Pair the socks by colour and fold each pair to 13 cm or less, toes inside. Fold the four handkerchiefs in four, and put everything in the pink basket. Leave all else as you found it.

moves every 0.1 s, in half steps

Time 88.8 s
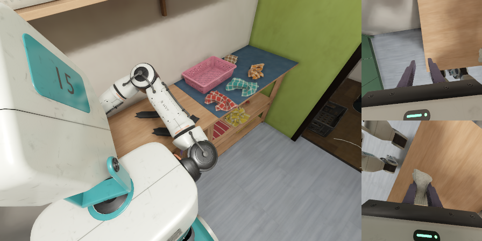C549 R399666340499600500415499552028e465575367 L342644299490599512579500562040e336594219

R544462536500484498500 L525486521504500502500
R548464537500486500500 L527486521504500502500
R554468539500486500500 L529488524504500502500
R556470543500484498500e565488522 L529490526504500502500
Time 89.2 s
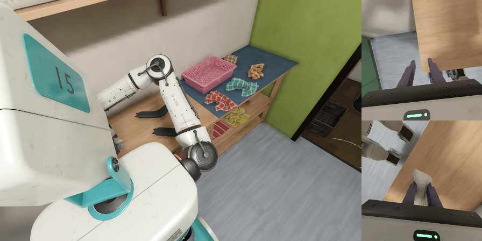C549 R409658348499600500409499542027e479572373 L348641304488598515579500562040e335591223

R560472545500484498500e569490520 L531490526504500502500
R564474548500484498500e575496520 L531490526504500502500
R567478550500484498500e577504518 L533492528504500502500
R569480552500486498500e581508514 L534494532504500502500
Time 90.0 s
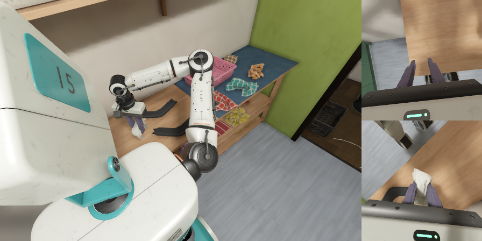C549 R437649369499600500402500521027e511574379 L362638316484597520579500562040e336584237

hold
hold
hold
hold
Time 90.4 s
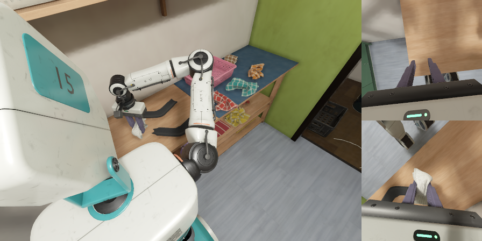C549 R437649369500600500402500521027e511574379 L361638316484597520579500562040e336585237

R500500500
hold
B500500499
B500500496
B500500494
B500500492
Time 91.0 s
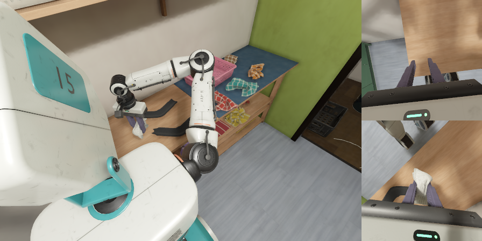C549 R438649369500600500402500522027e512574379 L362638317485597520579500561040e336585238

B500500489
B500500487
B500500486
B500500485
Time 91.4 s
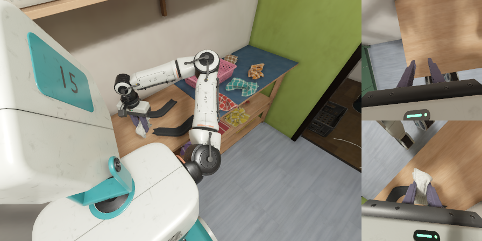C549 R442649370500600500403500526027e516574377 L364638321485597521582500558040e335585243

B500500484
B500500484
B500500484
B500500484
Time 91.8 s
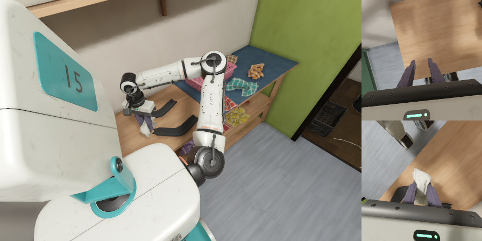C549 R448649371500600500405500530027e522574374 L367638326486597522584500554040e334585250

B500500484
B500500485
B500500487
B500500489
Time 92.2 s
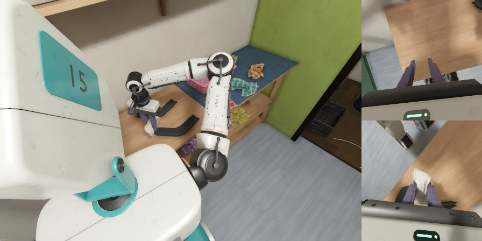C549 R452649371500600500406500535027e527574371 L370638330487597522587500550040e334585256

B500500491
B500500494
B500500496
hold
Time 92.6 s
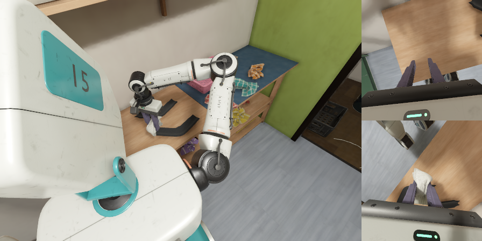C549 R455649372500600500407500537027e529574370 L371638332488597522588500548040e334585258

B500500498
B500500497
B500500494
B500500492
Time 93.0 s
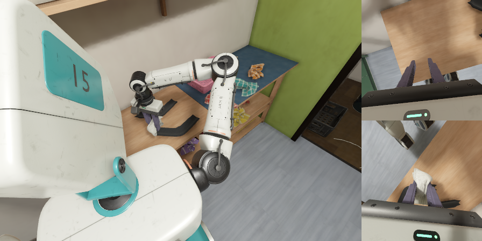C549 R456649372500600500407500538027e530574369 L372638333488597523588500547040e334585260

B500500490
B500500488
B500500486
B500500484
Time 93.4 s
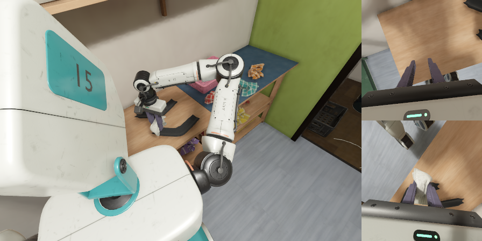C549 R460649372500600500409500541027e534574367 L374638336489597523590500544040e334585264

B500500484
B500500484
B500500484
B500500483
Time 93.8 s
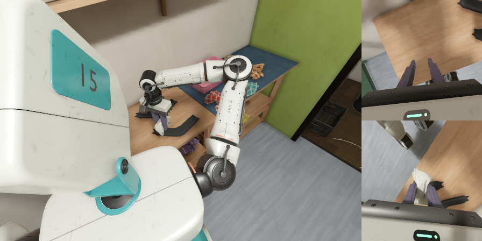C549 R465649372500600500411500545027e539574363 L378638341490597524592500539040e334585271

B500500484
B500500486
B500500487
B500500489
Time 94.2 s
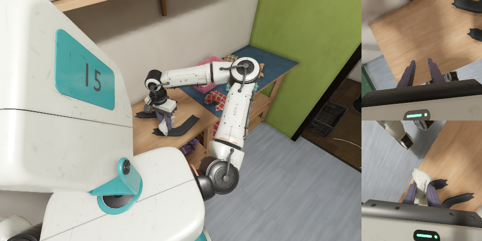C549 R470649372500600500413500549027e544574360 L381638344491597524593500536040e334585277

B500500491
B500500493
B500500496
hold
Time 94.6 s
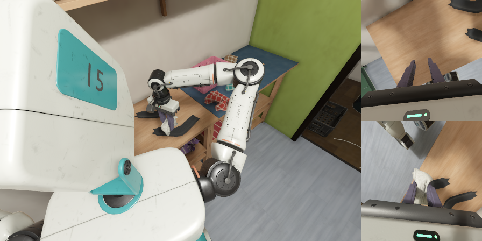C549 R473649372500600500414500551027e546574358 L384638347492597524594500533040e335585280

B500500499
B500500496
B500500494
B500500492
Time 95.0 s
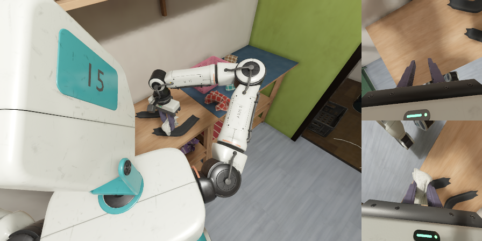C549 R474649372500600500415500552027e547574357 L384638347492597524595500532040e335585281

B500500490
B500500487
B500500486
B500500485
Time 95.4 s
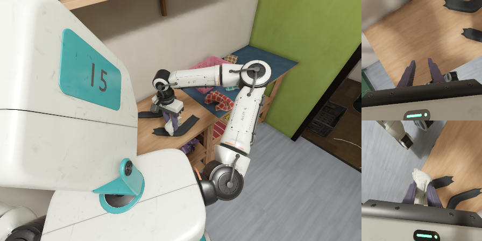C549 R478649371500600500417500555027e550574354 L388638350493597525596500529040e335585286

B500500484
B500500483
B500500483
B500500484
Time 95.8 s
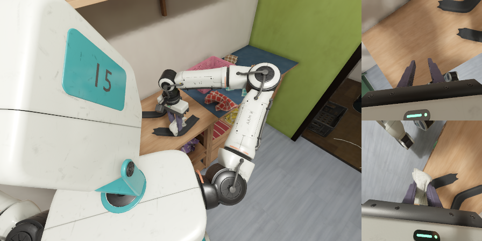C549 R483649371500600500420500560027e555574350 L392638354494597525597500524040e337585293

B500500485
B500500486
B500500487
B500500489
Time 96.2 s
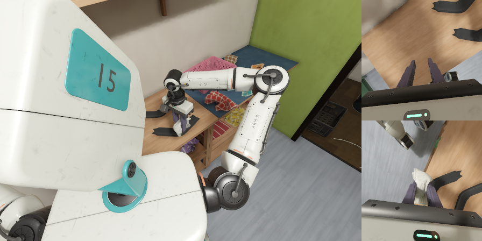C549 R488649370500600500422500563027e558574346 L396638357495597525598500519040e338585298

B500500491
B500500493
B500500496
hold
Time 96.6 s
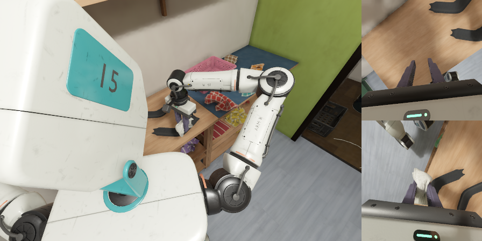C549 R490649369500600500424500565027e560574344 L398638359496597525598500517040e339585301

B500500499
B500500496
B500500494
B500500492
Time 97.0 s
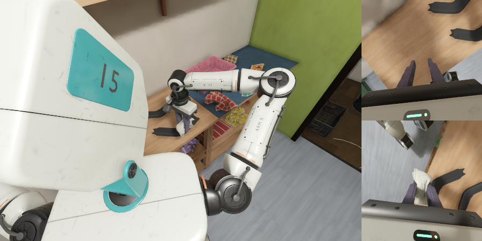C549 R491649369500600500424500565027e561574343 L399638359496597525599500516040e339585302

B500500490
B500500488
B500500486
B500500485
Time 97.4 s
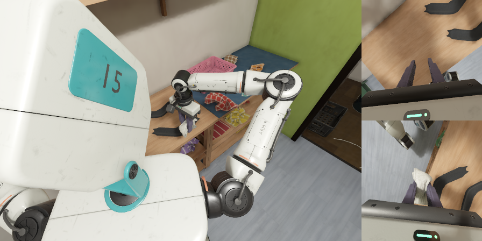C549 R495649368500600500427500568027e564574339 L403638362497597525599500513040e341585307

B500500484
B500500484
B500500484
B500500484
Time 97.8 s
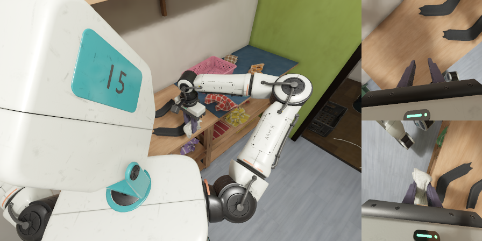C549 R499649367500600500430500571027e567574334 L407638364498597525600500508040e343585313

B500500484
B500500485
B500500486
B500500488
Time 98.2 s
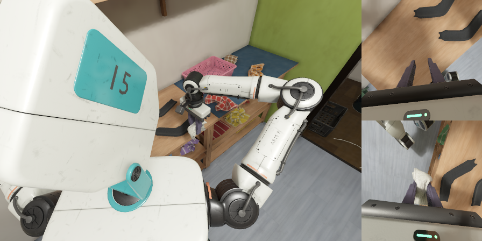C549 R504649365500600500433500574027e570574329 L412638367499597526600500504040e345585318

B500500490
B500500492
B500500494
B500500496
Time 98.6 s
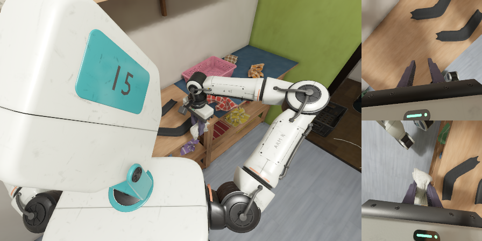C549 R507649364500600500436500576027e572574327 L415638368500597526600500501040e347585322

hold
B500500498
B500500496
B500500494
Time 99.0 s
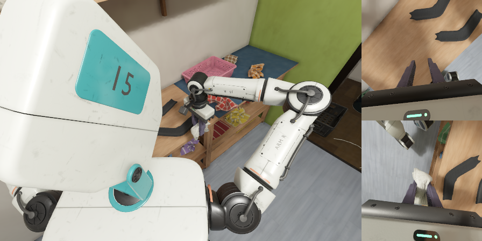C549 R508649363500600500436500577027e573574326 L416638369500597526600500500040e347585323

B500500492
B500500489
B500500487
B500500486
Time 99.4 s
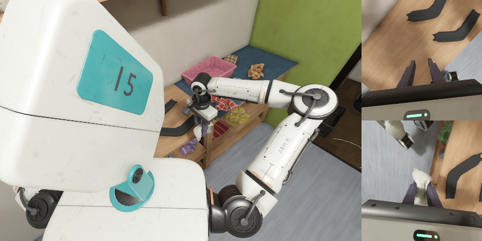C549 R511649362500600500439500579027e575574322 L419638370501597526600500497040e349585326

B500500485
B500500484
B500500483
B500500483
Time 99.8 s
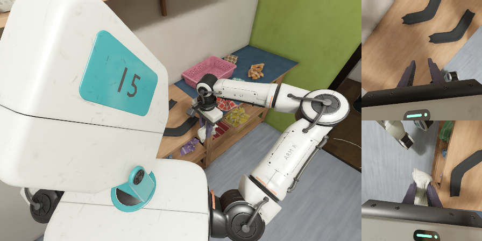C549 R516649359500600500443500582027e577574317 L425638373502597525600500492040e353585332

B500500484
B500500485
B500500486
B500500487
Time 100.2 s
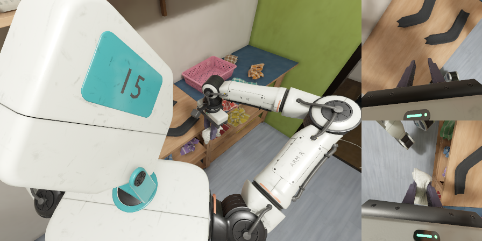C549 R521649357500600500447500585027e580574311 L430638374504597525599500487040e356585337

B500500488
B500500490
B500500493
B500500495
